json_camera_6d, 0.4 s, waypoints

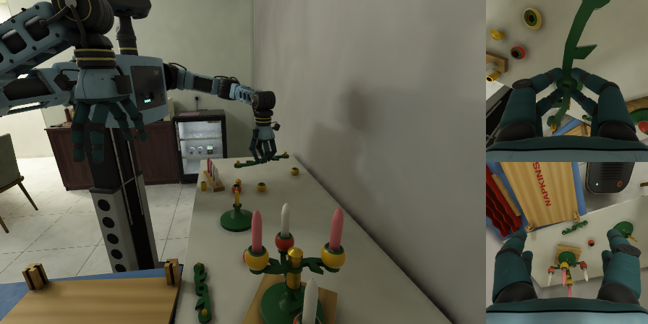R -245 -35 455, 2 93 36, 19 -35 92, 112, tips 19 -66 131, 19 66 131, -19 66 131, -19 -66 131. L 78 -14 930, 2 94 35, 67 25 -70, 9, tips 19 12 130, 19 -13 130, -19 -13 130, -19 12 130. Base. Camera 532, -2 -94 -35
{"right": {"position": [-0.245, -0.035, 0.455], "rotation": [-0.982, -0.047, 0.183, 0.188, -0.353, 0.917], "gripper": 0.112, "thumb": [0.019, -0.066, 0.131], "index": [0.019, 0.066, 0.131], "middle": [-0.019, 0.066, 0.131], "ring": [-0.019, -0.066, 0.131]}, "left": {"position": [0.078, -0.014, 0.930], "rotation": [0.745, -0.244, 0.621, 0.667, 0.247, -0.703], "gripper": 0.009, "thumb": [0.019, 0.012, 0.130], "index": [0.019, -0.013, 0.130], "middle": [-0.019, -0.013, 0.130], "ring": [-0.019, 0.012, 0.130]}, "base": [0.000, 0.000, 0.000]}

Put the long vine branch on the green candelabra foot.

{"right": {"position": [-0.246, -0.038, 0.457], "rotation": [-0.982, -0.047, 0.183, 0.188, -0.351, 0.917], "gripper": 0.112, "thumb": [0.019, -0.066, 0.131], "index": [0.019, 0.066, 0.131], "middle": [-0.019, 0.066, 0.131], "ring": [-0.019, -0.066, 0.131]}, "left": {"position": [0.078, -0.015, 0.932], "rotation": [0.745, -0.242, 0.622, 0.667, 0.245, -0.703], "gripper": 0.000, "thumb": [0.019, 0.007, 0.127], "index": [0.019, -0.003, 0.126], "middle": [-0.019, -0.003, 0.126], "ring": [-0.019, 0.002, 0.126]}, "base": [0.003, -0.022, -0.021]}
